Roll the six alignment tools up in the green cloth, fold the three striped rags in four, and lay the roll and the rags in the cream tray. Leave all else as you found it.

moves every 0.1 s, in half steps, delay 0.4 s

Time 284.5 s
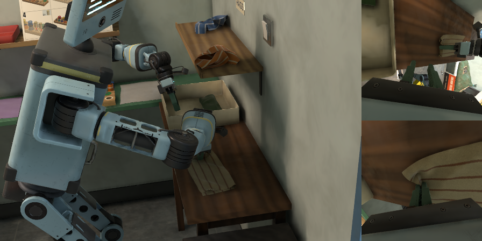C527 R500748654491593535523536410003e484684562 L480718700527585454495454411031e407673776

hold
R500506498
R500504498
R500498498
R502492498
R502486498
R500480498
R503476494502502498500
R505472489504502496500
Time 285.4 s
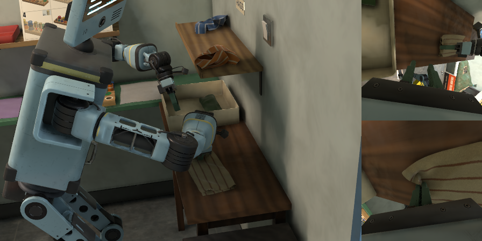C527 R500748653490592538523539411003e484684560 L480718700527585454495454411031e407673776

R506468485
R504464482504500496500
R504468484504500496500
R503478488
R503488494502500500500
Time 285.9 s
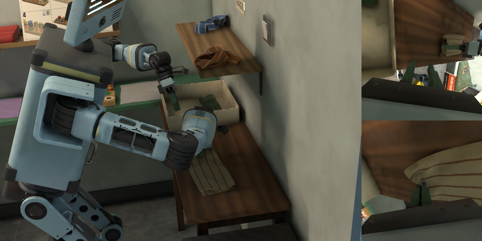C527 R501741651492592539522540411003e485681556 L480718700527585454495454412031e407673776

hold
R500500500
hold
R500498498
R503490490502502498500
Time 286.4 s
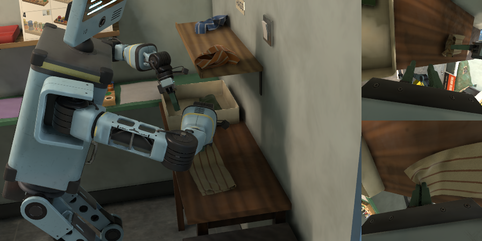C527 R501735648494591542523542412003e484678552 L480718700527585454495454411031e407673776

R506478483504502498500
R507466471508500501500
R508462461510500503500
R511466455510500503500
R513476455510500501500
R511486453512500501500
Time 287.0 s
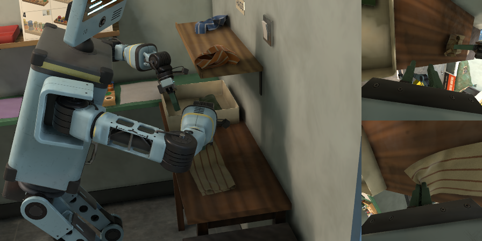C527 R502731646495590544523544413003e484678549 L480718700527585454495454412031e407673776

R512496451512500501500
R514506449514500502500
R512514447514498504500
R512516447514500504500e469506456
R512518451512500501500
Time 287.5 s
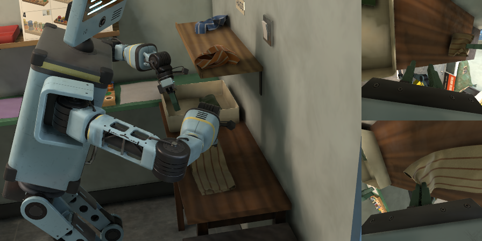C527 R505724632493584554522554419003e478676533 L480718700527585454495454412031e407673776

R511524455512500501500
R510524463512500501500
R508526467510500501500
R508530469510500501500
R507534473510500501500
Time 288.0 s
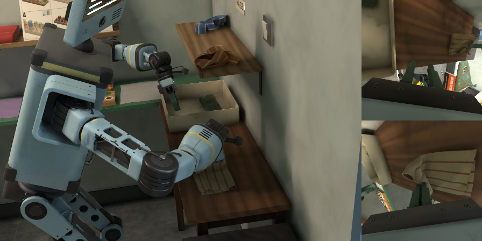C527 R509729618492577564521564426003e469679522 L480718700527585454495454412031e407673776

R505536476510500501500
R504532484508500501500
R503524490506500501500
R500512496
R500504498
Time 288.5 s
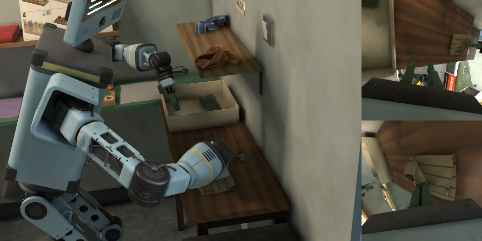C527 R511737610491570571520571433003e463684518 L480718700527585454495454411031e407673776

hold
hold
hold
hold
R500502496502500502500
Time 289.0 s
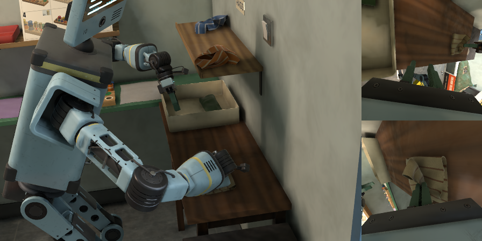C527 R511740609491568573520573434003e462686518 L480718700527585454495454411031e407673776

R501506492506500503500
R504512486508500501500
R504514482510500501500
R504514484512500501500
R504514486514500502500
R503512490512500501500
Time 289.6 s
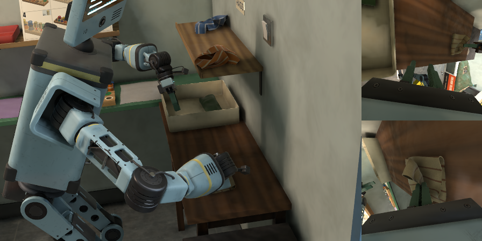C527 R512742607490566575520575437003e461687517 L480718700527585454495454411031e407673776

R501508494508500501500
hold
hold
R500502500
hold
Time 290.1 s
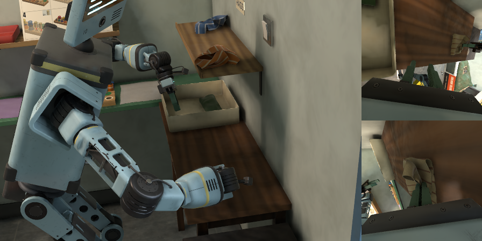C527 R512745604490558581519581445003e458691517 L480718700527585454495454411031e407673776

hold
hold
R500498500500500500510
R500496502500500500514
R498496502
R498498504
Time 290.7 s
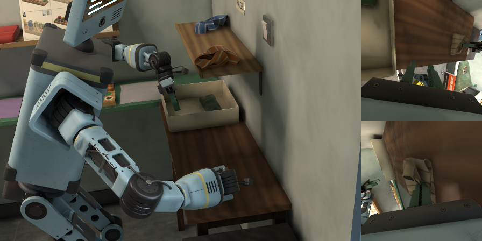C527 R512745604490557581519581445003e458691517 L480718700527585454495454411031e407673776

R498496504
R498494502
R501492494
R504488484
R505482470
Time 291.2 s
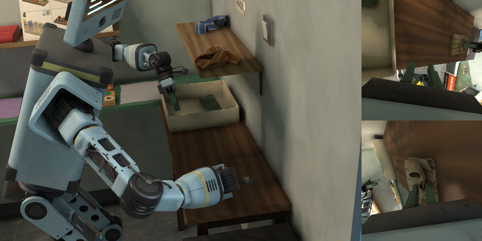C527 R512744605490557581519581445017e458690517 L480718700527585454495454411031e407673776

R506476460
R507474457
R507476458
R504482466
R502486478
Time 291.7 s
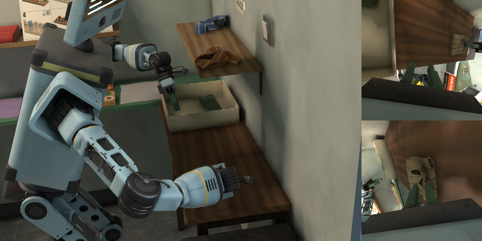C527 R513740599490557581519581445017e457688514 L480718700527585454495454412031e407673776

hold
R500498498
hold
hold
R499496494498502500500 L506508481502498502505
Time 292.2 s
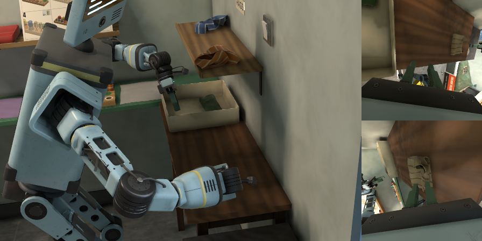C527 R514735591490557581519581445017e455685511 L480718700527585454495454411031e407673776

R495492487496504500503 L513518457506494505511
R494486481492504497500 L522528434507488509500e575546462
R492482479490506497500 L527534419509486511503e593554446
R490480479492506495500 L530534413511486509500e598556433
R488480479492506495500 L530534411511488509500e595550424
R490478481491506493500 L532528415511492507500
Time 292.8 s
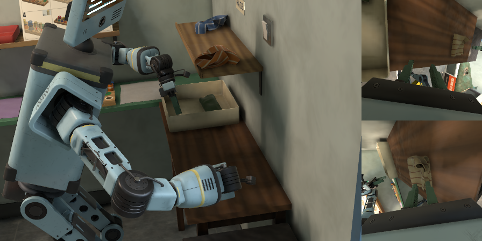C527 R513734589492560580518579442020e453682508 L483722691525587458501456410042e417680771

R490480485491504493504 L532526417511494507500
R487480487491502493500 L534524415511494505500
R489478487493502493500 L538520414511496505500
R489480487493502493500 L540518416511496505500
R489480489491502493503 L539518420512496503500
